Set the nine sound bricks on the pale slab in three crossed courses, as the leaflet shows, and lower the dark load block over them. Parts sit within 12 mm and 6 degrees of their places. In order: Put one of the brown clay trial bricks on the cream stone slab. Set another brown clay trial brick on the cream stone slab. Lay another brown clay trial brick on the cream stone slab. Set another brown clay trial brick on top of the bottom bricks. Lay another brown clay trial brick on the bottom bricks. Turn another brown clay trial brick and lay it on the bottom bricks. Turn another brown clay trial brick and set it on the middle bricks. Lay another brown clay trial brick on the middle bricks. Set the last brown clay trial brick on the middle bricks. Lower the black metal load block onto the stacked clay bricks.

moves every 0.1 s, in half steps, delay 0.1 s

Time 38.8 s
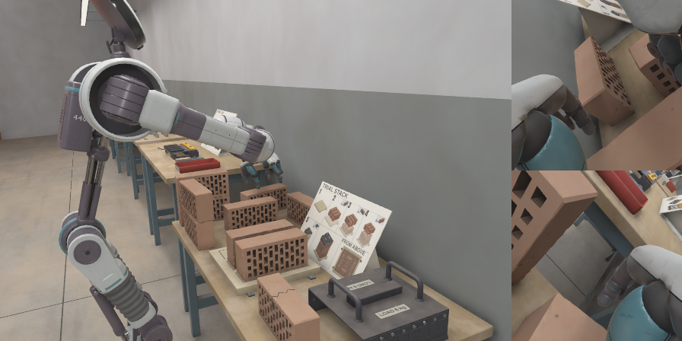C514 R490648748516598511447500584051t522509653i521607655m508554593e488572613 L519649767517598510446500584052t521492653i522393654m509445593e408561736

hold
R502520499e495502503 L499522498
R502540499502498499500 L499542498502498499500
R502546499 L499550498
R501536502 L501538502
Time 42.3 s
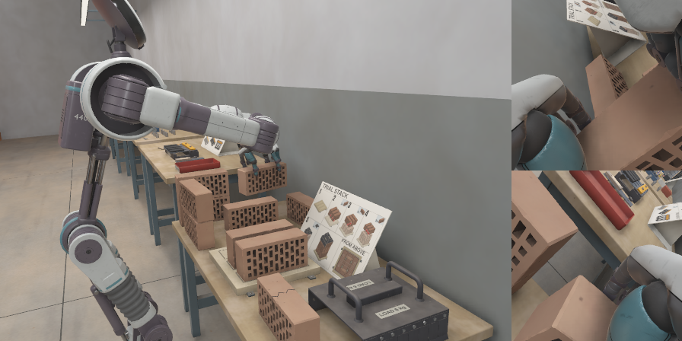C514 R489627741517598511447500585043t522515653i522602655m508555580e499562604 L518629761517598512446499584043t522486654i522398655m509445580e396552743

R493374470e538440474 L491378464e479450520
R492378462501502502500e535442468 L491384455e478452518
R491386451e537444458 L490390446497502499500e477456516
R487404430500504500500e540454441 L486410424497504499500e475464513
R484430412e540468425 L482436404498504501500e474476511
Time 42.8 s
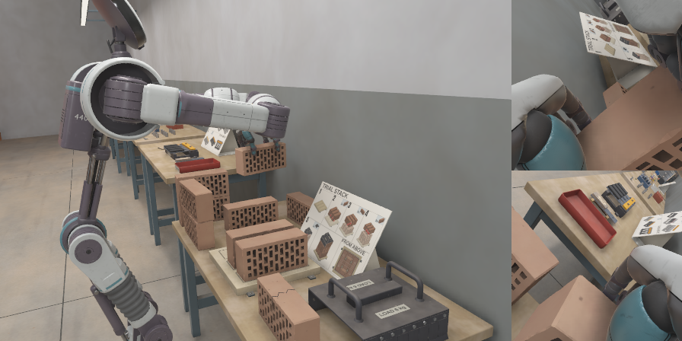C514 R487600732518598511448500585044t523515653i522602655m508555579e510548595 L517601750517598511448499585043t522486654i523398655m509445580e389540749

R483456396501504502500e539484410 L481464388498504501500e480486508
R483474392501504502500e535492406 L484478385499506498500e483492506
R482484390499504503500e529496404 L483486383e488496504
R482486390499504503500e525496404 L481490384497504499500e495496503
R480484391500504500500e520494402 L479490385498506501500e500496500
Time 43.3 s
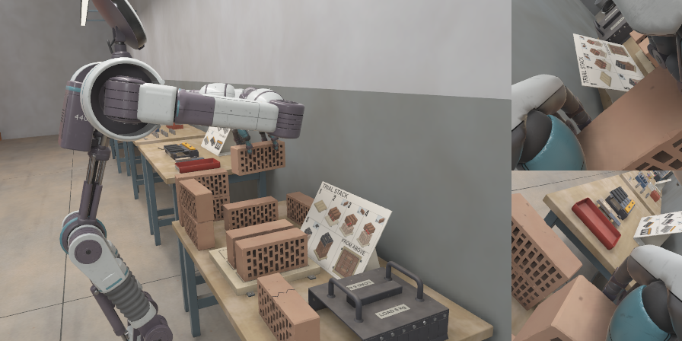C514 R483594705518598510451500587044t524515653i522602655m508555579e519545572 L514596722517598511451499587043t521486653i523398655m509445580e384536751

R479486389500504500500e515494402 L478490383498506501500e506498499
R481486388500506500500e511494402 L480488382497506499500e510498497
R481488388e506496402 L480490382e516498496
R482488390499504503500e503494400 L480490382497504499500e521496494
R483488392499504503500e498494400 L481490384498506501500e528496493
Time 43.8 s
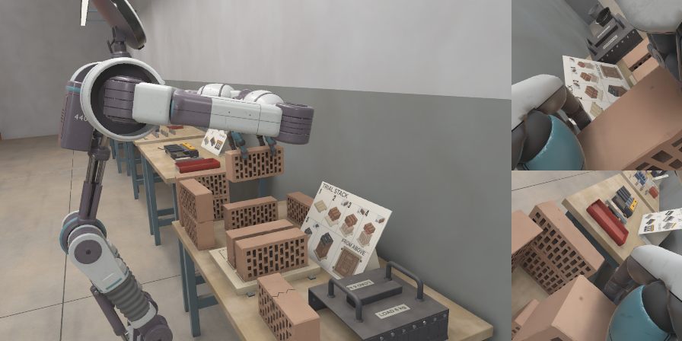C514 R478594676519598510455500589044t524515653i522602655m508555579e523545546 L510596692517598510455499589043t521486653i523398655m509445580e386536750

R483488392500506500500e493494398 L481490384498506501500e533498490
R481490393500506500500t499538492e488494398 L479494385499506498500e537500488
R483508401e484500403 L480512396499504498500e536506486
R485534413500502500500e479514412 L482536408497504499500e535518484
R489562431500502500500e476530427 L487564426t504463493m500499499e530534484
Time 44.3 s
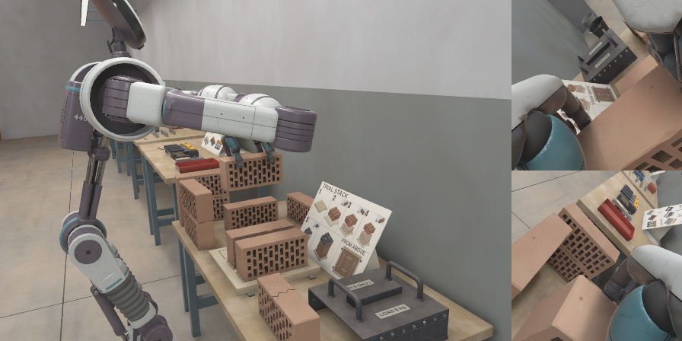C514 R474597649519598509459500591044t524515653i522602655m508555579e520545519 L506599664518598510458499591043t521485653i522398655m509445580e395536748

R492582446500504500500e473538439 L490584440498504501500e527544482
R494592454e473542447 L490592449e524550481
R494592454500502500500e469540448 L489594452499502498500e521552480
R493592452e468540451 L488594450499502498500e519554477
R491590453t501538492e467536454 L488592450499502498500e520554474
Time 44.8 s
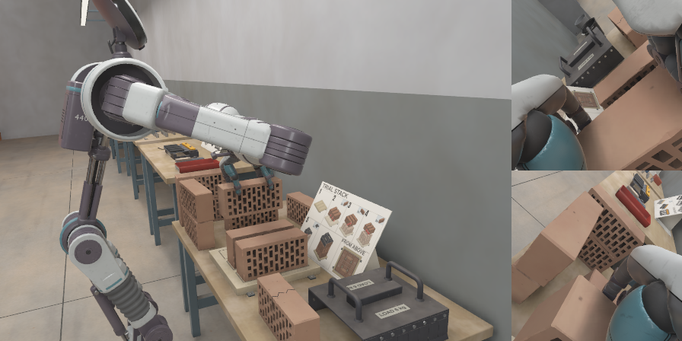C514 R472621635518598507461500592044t523515653i522602655m508555579e513556503 L504623649517598508460499592044t521485654i522398655m509444579e402547743

R493586456502502499500e470532459 L490586454e520552474
R494576462e474528466 L491578460499502498500e517548476
R496558475e479522477 L493560472e512536480
R497540486e485516488 L492542484e506526486
R497516495e493506495 L494516492e503512492
